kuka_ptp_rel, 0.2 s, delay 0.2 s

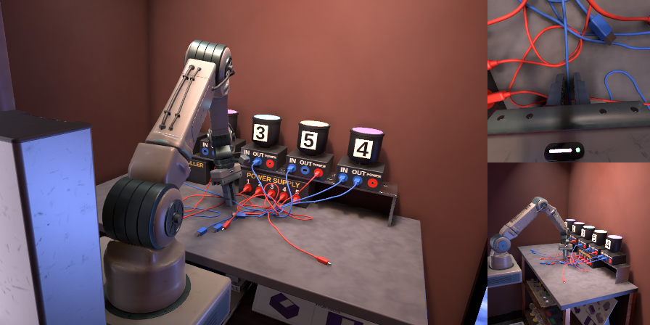R joints -7 44 10 95 -26 51 132, 585 76 20, -4 -25 -97, -99 16 0, 14. Torso joints 512. Base. Camera -385 -375 502, 88 37 -30, 41 -91 6

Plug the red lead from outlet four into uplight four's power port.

GRIP(7.7)
